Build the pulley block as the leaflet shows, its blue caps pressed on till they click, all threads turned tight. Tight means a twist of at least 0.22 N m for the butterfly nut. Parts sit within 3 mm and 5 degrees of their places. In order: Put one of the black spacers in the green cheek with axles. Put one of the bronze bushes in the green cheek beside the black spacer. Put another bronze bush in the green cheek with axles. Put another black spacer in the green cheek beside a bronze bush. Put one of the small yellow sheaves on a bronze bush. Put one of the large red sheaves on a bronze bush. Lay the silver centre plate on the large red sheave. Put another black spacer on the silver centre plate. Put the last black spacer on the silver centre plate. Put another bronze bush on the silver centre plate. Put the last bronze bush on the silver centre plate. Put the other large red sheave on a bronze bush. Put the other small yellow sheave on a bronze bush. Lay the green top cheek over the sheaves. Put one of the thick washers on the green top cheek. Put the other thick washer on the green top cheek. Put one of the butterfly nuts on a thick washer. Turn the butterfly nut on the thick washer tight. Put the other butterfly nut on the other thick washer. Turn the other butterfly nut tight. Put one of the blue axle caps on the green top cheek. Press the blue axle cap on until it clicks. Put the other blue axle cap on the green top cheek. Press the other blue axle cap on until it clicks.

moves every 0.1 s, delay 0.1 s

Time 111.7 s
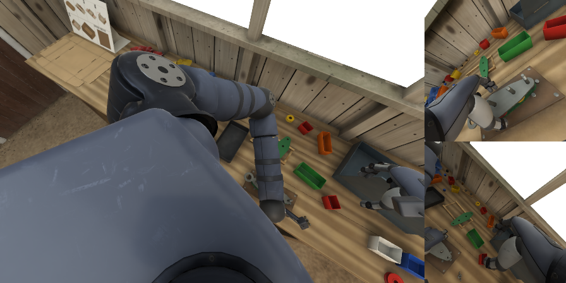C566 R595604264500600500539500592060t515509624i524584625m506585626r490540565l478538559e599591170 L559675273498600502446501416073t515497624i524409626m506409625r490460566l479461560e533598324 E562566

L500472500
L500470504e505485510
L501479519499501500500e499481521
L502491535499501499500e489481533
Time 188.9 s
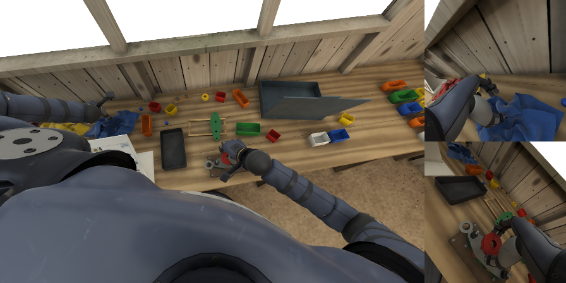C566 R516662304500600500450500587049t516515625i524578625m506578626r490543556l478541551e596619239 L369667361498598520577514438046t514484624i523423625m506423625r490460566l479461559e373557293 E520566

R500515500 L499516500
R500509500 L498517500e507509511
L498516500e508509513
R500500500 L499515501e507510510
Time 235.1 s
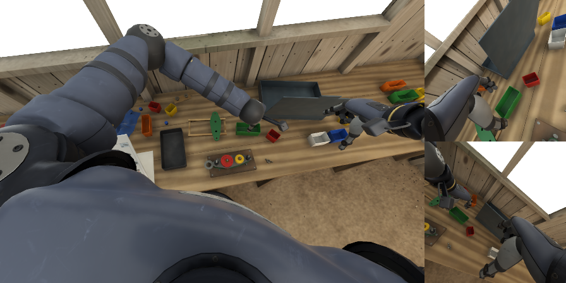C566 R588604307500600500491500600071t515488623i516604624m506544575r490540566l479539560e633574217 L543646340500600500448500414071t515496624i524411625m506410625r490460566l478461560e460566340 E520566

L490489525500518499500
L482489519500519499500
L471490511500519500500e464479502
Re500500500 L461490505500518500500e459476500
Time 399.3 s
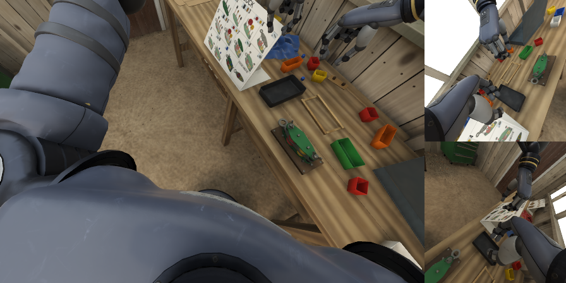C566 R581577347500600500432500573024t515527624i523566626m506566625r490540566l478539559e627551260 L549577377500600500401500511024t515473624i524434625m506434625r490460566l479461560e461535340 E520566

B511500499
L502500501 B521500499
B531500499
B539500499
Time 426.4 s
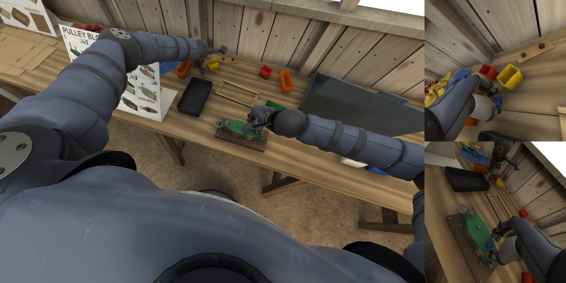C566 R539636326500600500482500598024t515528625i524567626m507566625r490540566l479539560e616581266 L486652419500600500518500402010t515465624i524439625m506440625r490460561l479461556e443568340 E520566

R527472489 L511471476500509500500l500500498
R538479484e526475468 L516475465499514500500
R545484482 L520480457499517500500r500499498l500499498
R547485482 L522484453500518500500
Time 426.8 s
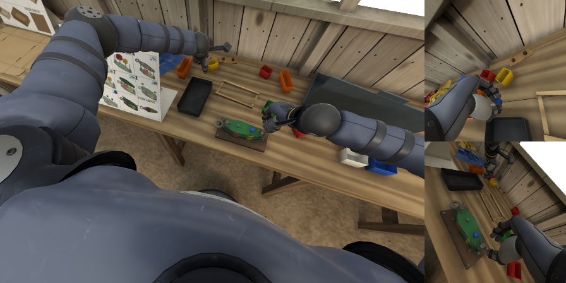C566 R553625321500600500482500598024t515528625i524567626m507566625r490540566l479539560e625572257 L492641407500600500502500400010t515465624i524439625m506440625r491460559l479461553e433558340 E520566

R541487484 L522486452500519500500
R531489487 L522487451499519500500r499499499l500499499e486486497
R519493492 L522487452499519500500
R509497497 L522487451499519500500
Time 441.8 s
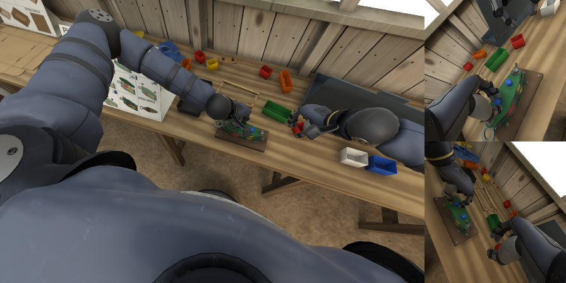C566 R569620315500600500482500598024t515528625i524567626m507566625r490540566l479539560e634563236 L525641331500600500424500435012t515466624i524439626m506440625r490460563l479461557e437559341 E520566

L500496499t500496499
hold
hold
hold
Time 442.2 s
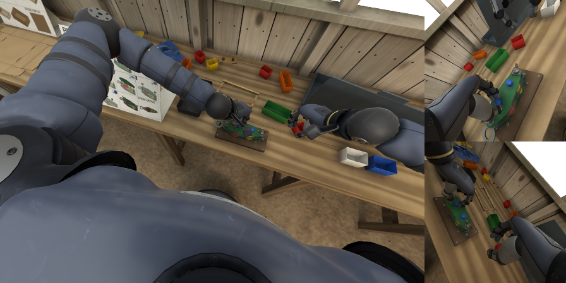C566 R569620315500600500482500598024t515528625i524567626m507566625r490540566l479539560e634563236 L526641331500600500424500435012t515467624i524439626m506440625r490459561l479460555e437559341 E520566

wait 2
Lt500498499i500502499m500501499
Lt500500499i500499500m500501500
Lt500502500i500498500m500498500
Lt500503500i500497500m500497500
Lt500504501i500496500m500496500
Lt500508500i500493500m500493500r500500501l500500501
Lt500514500i500487500m500486500r500500502l500500502
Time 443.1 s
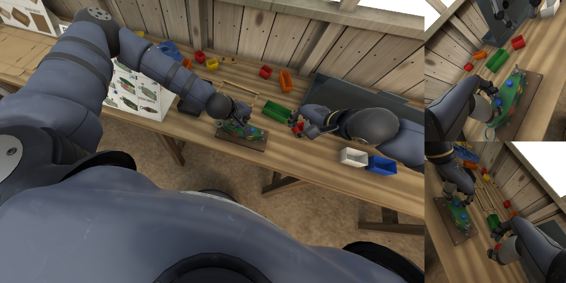C566 R569620315500600500482500598024t515528625i524567626m507566625r490540566l479539560e634563237 L526640331500600500424500435019t515470625i524435626m506436626r490459561l479460555e437559341 E520566

Lr500501503
Lr500501503l500500502
Lr500500502
Lr500500502l500500501
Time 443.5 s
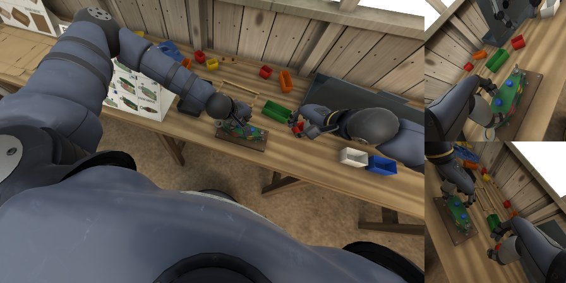C566 R569620315500600500482500598024t515528625i524567626m507566625r490540566l479539560e634563237 L526640331500600500424500435045t515483624i524423626m506423626r490460565l478460558e437559341 E520566

hold
L500494500l500501501
L499484500
L497474498e496479501
L493467494l501500501
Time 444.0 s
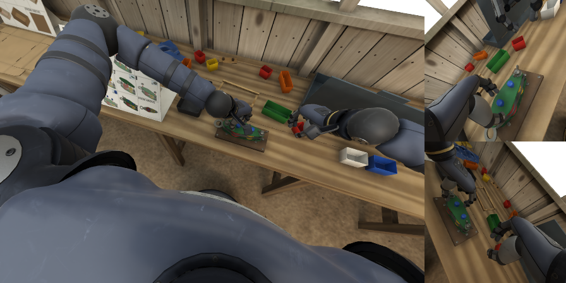C566 R569620315500600500482500598024t515528625i524567626m507566625r490540566l479539560e634563236 L525637331500600500424500435045t515483624i524423626m506423626r490460566l478461559e436557341 E520566

L490463491
L487461488
L486464488e484476496
L488470490e486477496
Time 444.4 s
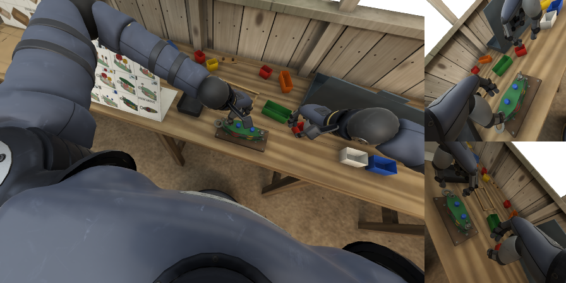C566 R569620315500600500482500598024t515528625i524567626m507566625r490540566l479539560e634563237 L521622328500600500424500435045t515483624i524423626m506423626r490460566l479461559e431547340 E520566

L492479494e493483496
L497491497
hold
hold
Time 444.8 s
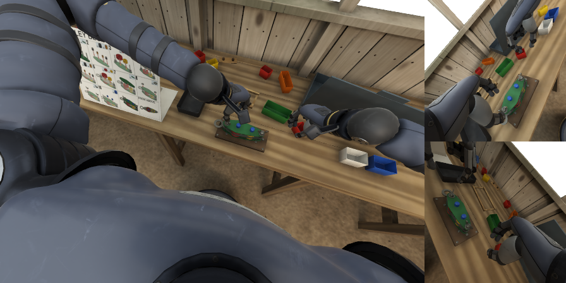C566 R569620315500600500482500598024t515528625i524567626m507566625r490540566l479539560e634563237 L518613325500600500424500435045t515483624i524423626m506423626r490460566l479461560e427540339 E520566

L500500500
hold
hold
hold
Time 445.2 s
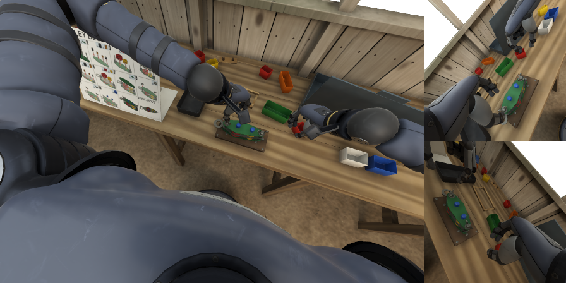C566 R569620315500600500482500598024t515528625i524567626m507566625r490540566l479539560e634563236 L518613325500600500424500435045t515483624i524423626m506423626r490460566l479461560e428540339 E520566

hold
hold
hold
hold
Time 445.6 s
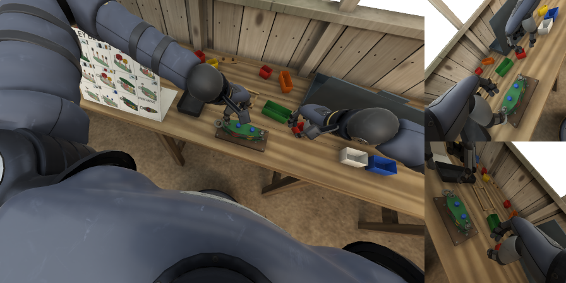C566 R569620315500600500482500598024t515528625i524567626m507566625r490540566l479539560e634563236 L518613325500600500424500435045t515483624i524423626m506423626r490460566l479461560e427540339 E520566

hold
hold
hold
hold
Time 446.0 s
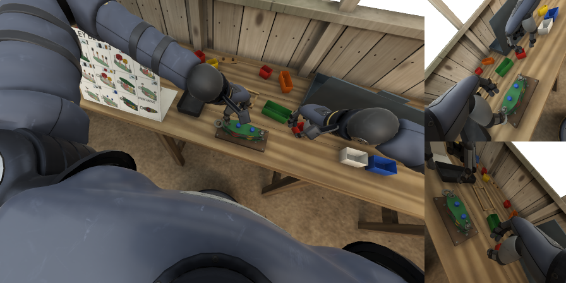C566 R569620315500600500482500598024t515528625i524567626m507566625r490540566l479539560e634563236 L518613325500600500424500435045t515483624i524423626m506423626r490460566l479461560e428540339 E520566

done
